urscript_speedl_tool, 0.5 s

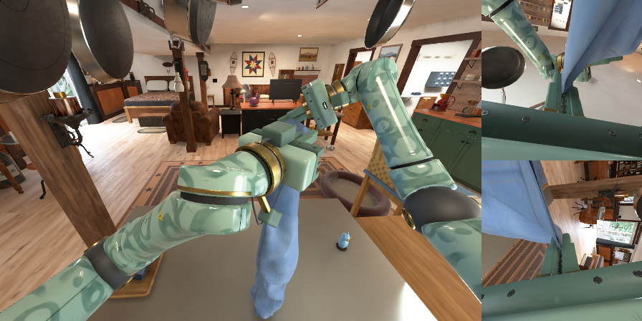R 118 136 473, -82 52 23, -53 -85 3, 4. L 119 110 292, 70 -5 71, -71 0 70, 4. Base. Head -3 29. Camera 1634, 0 48 88, 100 0 0

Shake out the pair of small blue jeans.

speedl(in_tool([-0.036, 0.097, -0.080, -0.51, -0.11, 0.05]), a=5) # right
rq_move(255) # right
speedl(in_tool([-0.080, -0.031, 0.044, -0.14, -0.07, 0.01]), a=5) # left
rq_move(254) # left
set_base([0.000, 0.000, 0.000])
set_head([0.00, 0.00])
